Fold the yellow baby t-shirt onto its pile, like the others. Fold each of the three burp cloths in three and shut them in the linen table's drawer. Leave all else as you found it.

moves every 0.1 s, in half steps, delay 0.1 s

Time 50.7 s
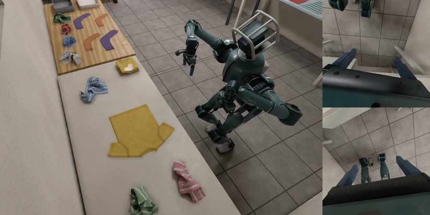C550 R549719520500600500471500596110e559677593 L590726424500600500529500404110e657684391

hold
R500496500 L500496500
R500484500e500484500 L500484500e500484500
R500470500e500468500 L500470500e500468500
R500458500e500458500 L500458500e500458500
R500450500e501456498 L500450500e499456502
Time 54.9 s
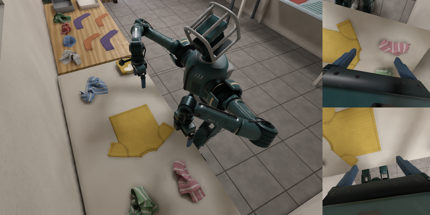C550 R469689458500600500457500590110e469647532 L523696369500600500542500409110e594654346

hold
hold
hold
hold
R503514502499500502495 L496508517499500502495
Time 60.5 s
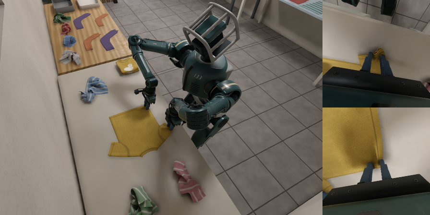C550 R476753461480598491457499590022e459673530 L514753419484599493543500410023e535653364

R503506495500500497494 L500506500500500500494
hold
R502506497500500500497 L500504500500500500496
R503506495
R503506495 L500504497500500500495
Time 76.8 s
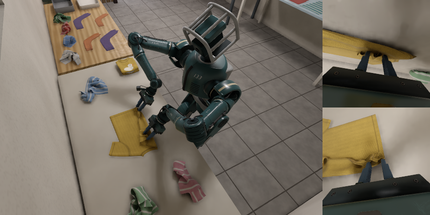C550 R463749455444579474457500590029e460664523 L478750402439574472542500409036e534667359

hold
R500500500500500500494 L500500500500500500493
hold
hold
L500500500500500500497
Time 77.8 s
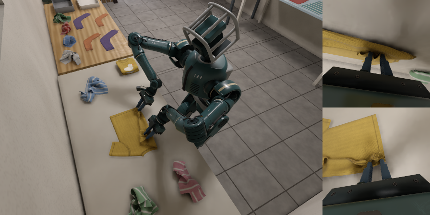C550 R463749455444579474457500590021e460664523 L478750401439574472542500409021e534667359

hold
R500500500500500500495 L500500500500500500493
hold
hold
hold
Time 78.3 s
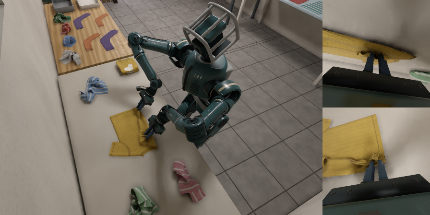C550 R463749455444579474457500590012e460664523 L478750401439574472542500409015e534667359

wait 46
R500500500500500500496 L500500500500500500494
hold
hold
hold
R500500500500500500495 L500500500500500500495
hold
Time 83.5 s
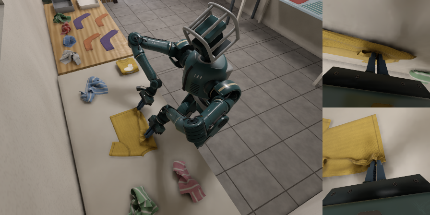C550 R463749455444579474457500590003e460664523 L478750401439574472542500409004e534667359

hold
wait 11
R499498502503500495500 L504490501502500494500
R500496503504500491500 L508480503504500491500
R501494506505500489500 L508474506506500487500
R501494506506500487500 L510472507508500486500
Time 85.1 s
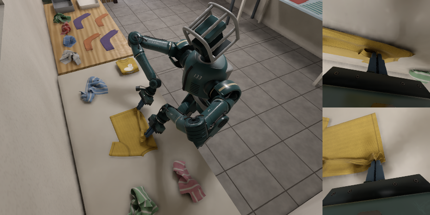C550 R463748455447581475457500591002e461663524 L479748402442577473542500409003e536665359

R502492504506500485500 L512470504507498483500
R502492504507500483500 L514468505508498481500
R503492507510500483500 L513468506509500480500
R503492507510500483500 L513468506511500478500e520468499
R503492507508500481500 L515470506511500478500
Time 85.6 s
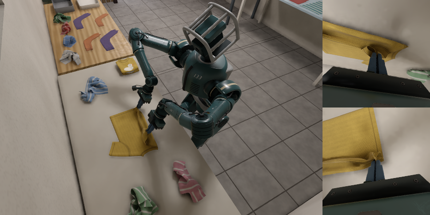C550 R463747457459589481458500591002e462659527 L482740403455587478543499410003e540657357

R503492507509500480500 L515470506511500478500
R503490507509500480500 L514472508511500478500
R503490507509500480500 L513472506511500478500
R503492507508500481500 L515474506511500478500
R503492507508500481500 L515476506509500480500
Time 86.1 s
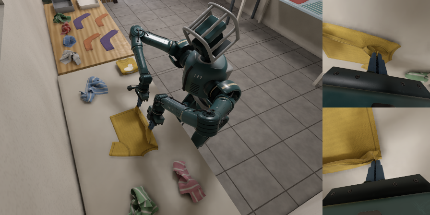C550 R464744459477597489457500591002e463657530 L485732405474596487543500410003e544653357

R503494507510500483500 L513478506509500480500
R503494507510500483500 L511482505508500481500
R503494507509500484500 L511486505507500483500
R501494506508500486500 L511486505507500483500
R502494504505500489500e500498497 L509488504508500486500
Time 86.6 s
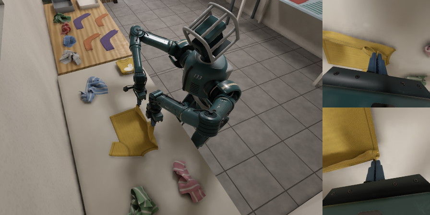C550 R465742460493600497458500591002e463658531 L489726406492600496543500410003e545653357

R503494502504500491500 L506490502505500489500
R502496501502500494500 L504496501
L502500501501500498500
hold
hold
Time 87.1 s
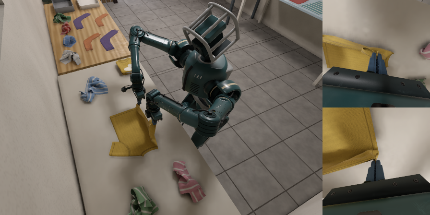C550 R466741461500600500457500590002e463658531 L490724407500600500543500410003e544653357

hold
hold
R502502504500500503500 L508500503499500502500
R505502503498500506500 L515500506497500505500e509488501
R507500505496500509500 L522502511495500507500e512486501
R508498506496500509500 L524502512497500508500e513488499
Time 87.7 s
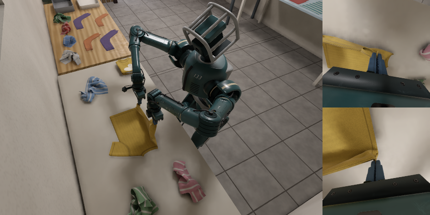C550 R466741461498600499457500590002e463658531 L492724408498600499543500410003e545652357

R508500506496500509500 L525504513496500509500
R509502504495500511500 L528506512496500509500
R510504507496500512500 L530508514496500509500
R510502507495500514500 L530508514495500511500
R511502505494500513500 L530510514495500511500
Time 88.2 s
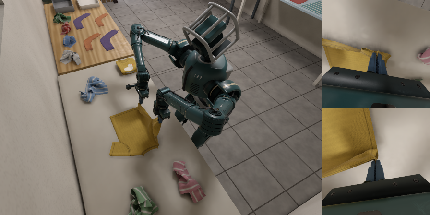C550 R468742463488599495458499591002e464656533 L499725411490599495542500409003e548649356

R513504506494500513500e504490501 L530512514496500509500
R513506506494500513500e504490498 L525514513496500509500
R512506504495500511500 L525516513496500509500
R511508505495500511500 L524520512496500509500
R511508505495500511500 L522522511496500509500
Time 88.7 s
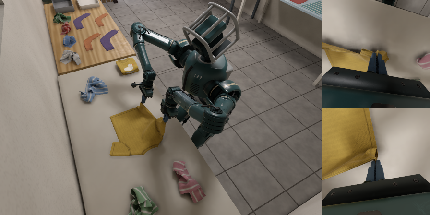C550 R472743464477597489458500591002e465654533 L507729415480598491543500409003e549648357

R509508504495500511500 L519522511495500507500
R508508503496500509500 L517520510497500505500
R508508503497500508500 L514518508497500505500
R506506502497500508500 L511516505498500506500
L505510503
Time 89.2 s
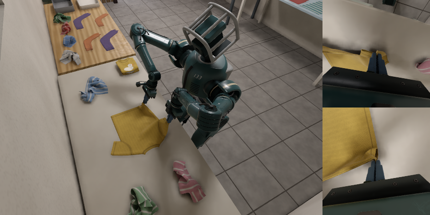C550 R474745465468593485458500591002e464655532 L512734418474596487542500409003e544648360

R502500501
L500500500
hold
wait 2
R503502502
R508502506499500502500
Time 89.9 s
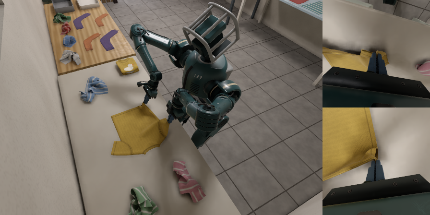C550 R474745466466593485458499591002e464656531 L513736418472595487543500409003e543649360

R513504506
R514504508499500502500
R514504508498500503500
R515502506
R514502505499500502500
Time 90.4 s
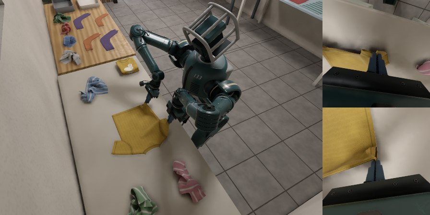C550 R478746467464592483458500591002e463657531 L513736418472595487543500409003e543649360

R509502504
hold
R502502501
hold
hold
hold
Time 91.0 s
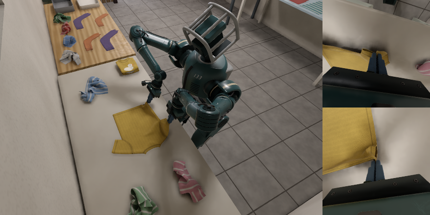C550 R480747468463591483458500591002e463658530 L513736418472595487543500409003e543649360

hold
R497498498502498497500 L495496497501500496500
R491494496506498492500 L489492492504500491500e513496495
R488492496506500487500 L483490490505498489500
R489492495506500485500e509482509 L481490489506500487500
R489492495507500483500e507484510 L480492491508500486500
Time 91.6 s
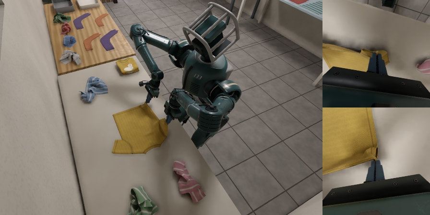C550 R478745468470594486457500590002e464656532 L510734416479597490543500410003e545648359

R487492494510500483500 L478492489508500486500
R486494495510500483500 L476492488507500483500
R486494495508500481500 L475494487507500483500
R485494494509500480500 L473496486508500481500
R485496494511500478500 L473496486510500483500
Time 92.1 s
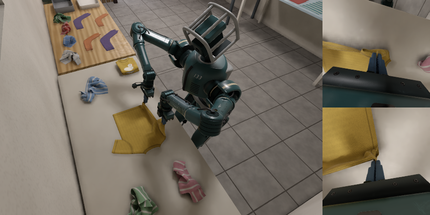C550 R475743466487599494457500590002e465654534 L503732413494600497543500410003e547651356

R485498494511500478500 L473498486510500483500
R485498494512500476500 L470498486509500480500
R485498494512500476500 L470498486509500480500
R485500494512500476500 L472500488509500480500
R485500494513500475500 L472504488509500480500
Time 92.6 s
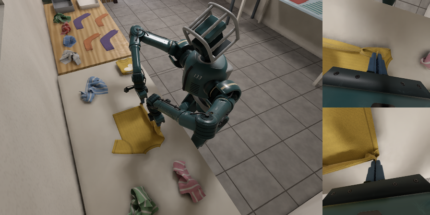C550 R470743464509600504457500590002e463658531 L496731409512599506543500410003e543656356

R485502494513500475500 L470508486511500478500e468516517
R485506494513500475500 L470512486511500478500e466524517
R485508494512500472500 L473518486509500480500e466530517
R486508495512500472500 L475522487509500480500
R487508494513500475500 L475522487509500480500
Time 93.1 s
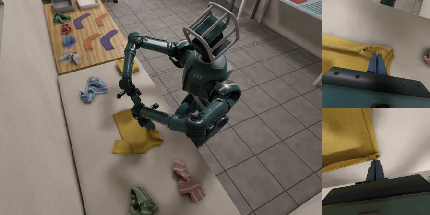C550 R466744462534593515457501590002e460665524 L488735406532594515543500410003e534663360

R487510494513498475500 L474522489509500480500
R489510495513498475500e497530456 L474522489509500480500
R488508496512500476500e499528460 L476520488508500481500
R489508495509500480500e501526461 L478518489507500483500
R491508496509500480500e501534464 L478518489506500485500
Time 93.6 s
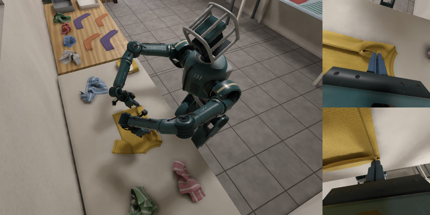C550 R463746461554580525457501590002e459673513 L481740403549584523543500410003e525673367

R492508497511500481500e504532463 L480518491506500485500
R492508497510500483500 L480518491506500487500
R492508497509500484500 L481516492506500487500
R492506497509500484500 L483516493506500487500
R494506498506500485500 L487516494505500486500
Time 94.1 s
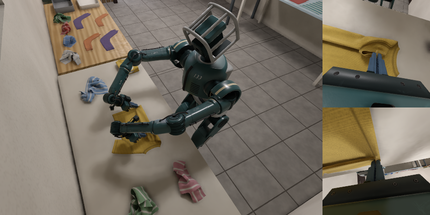C550 R461748460567568531457500590002e460682503 L476745400560575528543500410003e517683378

R497506498505500489500 L499520494505500486500e474522558
R496504499506500492500 L502516497503500490500e476510554
R497504498505500493500 L491502496501500498500e481504551
L487496498500500503500e491502533
R500502500501500498500 Le494496515
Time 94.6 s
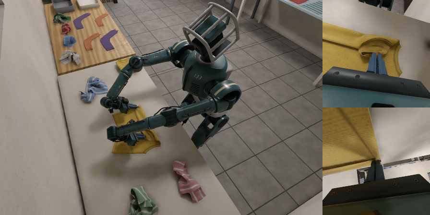C550 R459749459573559534457500590002e462689496 L474748399565569530543500410003e510689392

hold
R500500500
hold
hold
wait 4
L495502497498500503500
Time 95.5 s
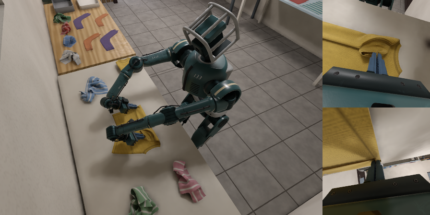C550 R459749459573559534457500590002e462689496 L474748399565570530543500410003e510689394

L489502495497500505500
L486502492497500508500
L484502491496500509500
L483500490495500511500
L481502492495500511500
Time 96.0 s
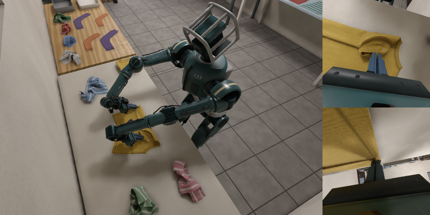C550 R459749459573559534457500591002e462689496 L471748398561574529543500410003e509690395

L483504490495500511500
L484504491495500511500
L486502492496500509500
L489500495497500508500
L492500497
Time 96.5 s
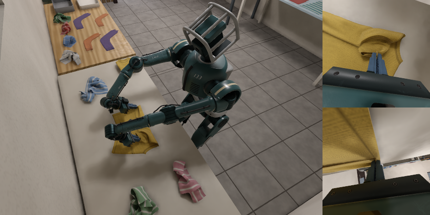C550 R459749459573559534457500591002e462689496 L467749395554581525543500410003e509688395

hold
L500502500
hold
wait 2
L506496502
L511490505
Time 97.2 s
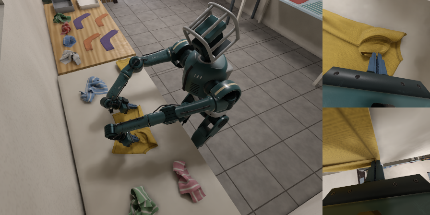C550 R459749459573559534457500591002e462689496 L466749395552582525543500410003e509688395

L514484508
L519482511e514456463
L522482511e518460461
L524482512e520462465
L525482513e520466468
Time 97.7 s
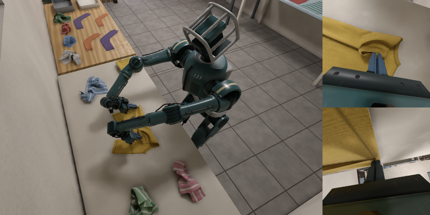C550 R459749459573559534457500591002e462689496 L470745397552582525543500410003e513676386

L528482512e521472466
L528484512499500502500e524478463
L528486512497500505500e526480460
L528488512497500505500e525482464
L527490514498500506500e527486465
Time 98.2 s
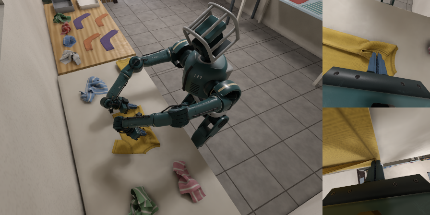C550 R459749459573559534457500591002e462689496 L477741401551583523543500410003e519668377

L525492513498500506500e524490470
L525492510497500505500e519490477
L520494509498500503500e517496480
L517496507498500503500e514498483
L511498505
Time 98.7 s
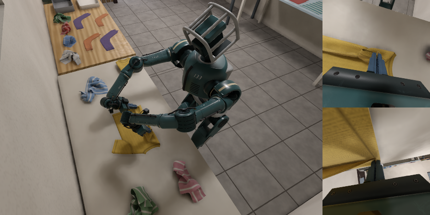C550 R459749459573559534457500591002e462689496 L484738404546586521543499409003e525665369

hold
hold
hold
L495506497502500497500
L487510494505500493500
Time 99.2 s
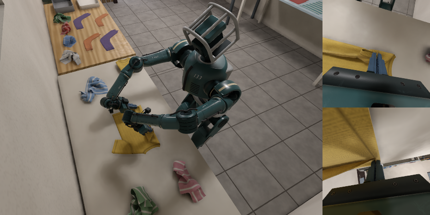C550 R459749459573559534457500590002e462689496 L485738404546586521543499410003e526665368

L483514493505500489500
L481516492505500489500
L480518491505500489500
L478520489506500487500
L478520489508502486500
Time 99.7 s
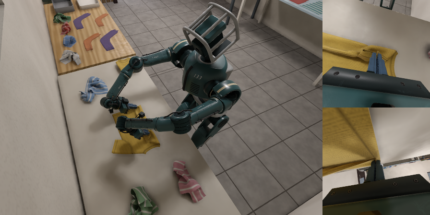C550 R459749459573559534457500590002e462689496 L481742402554580526543500410003e521672372

L478520489506502487500
L478518489505500489500
L483520490506500487500
L493522493505498486500e469542564
L493514495503498492500e473522566
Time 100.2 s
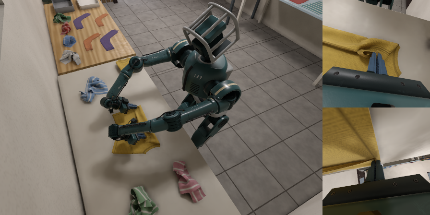C550 R459749459573559534457500590002e462689496 L475748400564571531542501409003e513686384

L488500496500500500500e484512547
hold
hold
hold
hold
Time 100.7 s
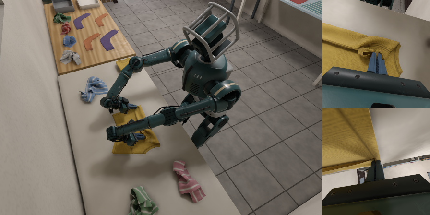C550 R459749459573559534457500590002e462689496 L474748399565570531543500410003e510690394

hold
hold
R500500500500500500520 L500500500500500500519
hold
hold
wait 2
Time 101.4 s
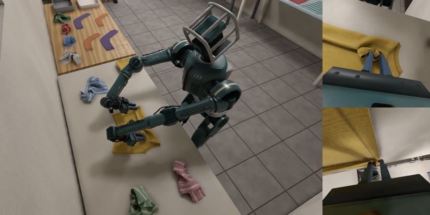C550 R459749459573559534457500591022e462689496 L474748399565570531543500410022e510690394

hold
R498500499
hold
R498500499 L498500499
hold
R497498498 L498498499
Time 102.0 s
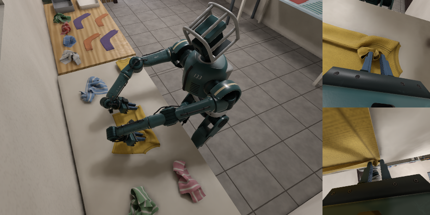C550 R459749459573559534458500591022e462689495 L474748399565570531543500410022e510690394

R485490494497498505500 L495494497498500506500
R472482488495498511500 L489488495496500509500
R467476484494500515500 L486484492494500513500
R470476484493500517500 L483484493492500514500
R470474486489500519500 L481480492491500516500e509460477
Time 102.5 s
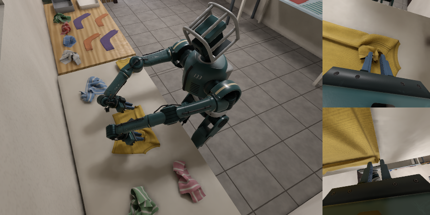C550 R453745456568566532457500590022e463687493 L471746398560575528542500409022e510685392

R472474488489500522500 L480480491493500517500e512466476
R471474489489500522500 L478478489492500519500e512466476
R469474488489500522500 L478478489491500520500e514464473
R471474489488500524500 L476478488489500522500e517464473
R474474489487500525500 L476478488489500522500e515468476
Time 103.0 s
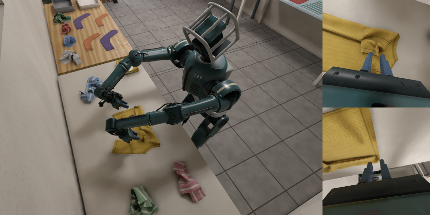C550 R445738453553581525457500590022e462678497 L466740395546586522542500409022e513675386

R474474492487500525500 L476478488489500522500e516470477
R473474493487500525500 L476476488489500522500e516474477
R476476495489500526500 L478476487491500520500e516480477
R479478495490500525500 L478478487491500520500e518482478
R481482496488500524500 L478480487489500522500
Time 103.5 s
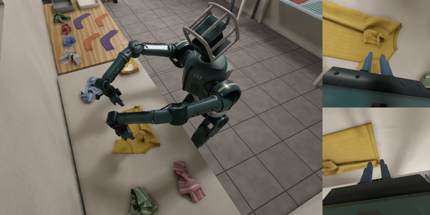C550 R439731451531594515457500590022e461667504 L459734392527595513542500409022e517667380

R484484498488500524500 L479480488491500520500
R487484501489500522500 L479480488492500519500
R489488502489500522500 L481482489492500519500
R490492503489500519500 L483484490493500517500
R493494503491500516500e506476526 L485486490492500514500
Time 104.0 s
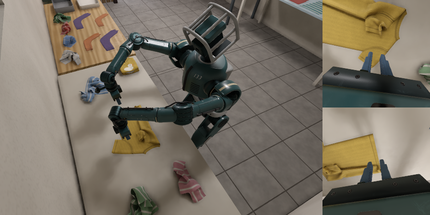C550 R435727451511599505457500590022e462660513 L454729388509599505542500409022e522661376

R495496504494502515500 L487488491494500513500
R496496502494500513500 L489492492495500511500
R498498503497500508500 L493494495
L498498499499500502500
R500500500500500500500 L500500500
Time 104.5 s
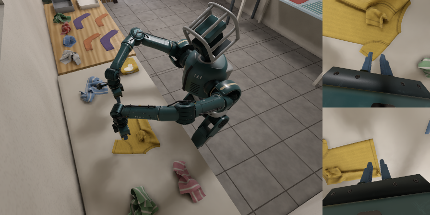C550 R434726452500600500457500590022e463655519 L451726387500600500542500409022e524658374

hold
hold
B509500500
B523500500
L496504499500500500500 B532500500
B530500500
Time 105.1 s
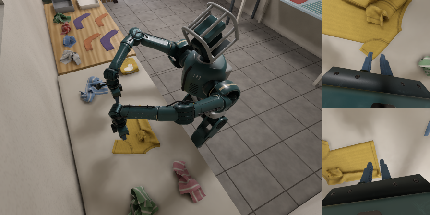C550 R431726450500600500457500590022e459655517 L448726385500600500542500409022e520658372

B517500500
hold
hold
hold
R498502499
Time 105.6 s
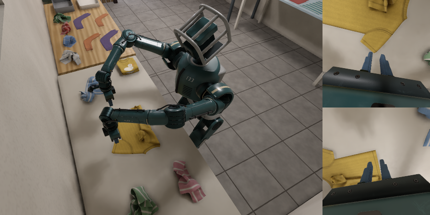C550 R423726447500600500457500590022e452655514 L440726382500600500542500409022e513658369

hold
hold
R500500500500506500500 L498502499500506500500
R500502497500514500500 L496504499500514500500
R500504497500518500500 L496504499500518500500
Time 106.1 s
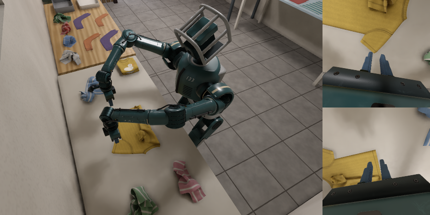C550 R423726447500600500459500591022e452655514 L440726381500600500540500409022e513658369

R501504498500520500500 L497504500500520500500
R501506498500522500500 L496506499500522500500
R500506497500524500500 L496506499500524500500
R500508497500524500500 L494508498500524500500
R501508498500526500500 L494508498500526500500
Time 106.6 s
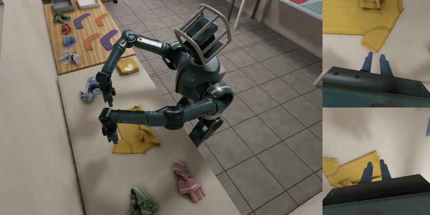C550 R423727446500600500477500597022e452655513 L439728381500600500522500402022e512660369

R501510498500528500500 L493510500500528500500
R500510497500530500500 L493510500500528500500
R500510497500530500500 L494512498500530500500e497506505
R500512497500530500497 L496512499500530500500
R500512497500532500497e503494492 L496512499500532500500
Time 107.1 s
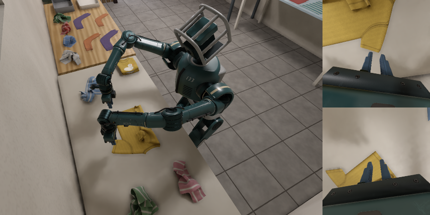C550 R423730446500600500503500600022e452655512 L437731381500600500496500400022e510663370

R500514497500534500500 L494514498500532500500
R501514498500534500500e498506499 L494516498500532500500
R500516500500532500500e494518505 L493516500499534502500
R498516499500532500500 L493516500499534502500
R500516497500534500500 L496516499500534500500
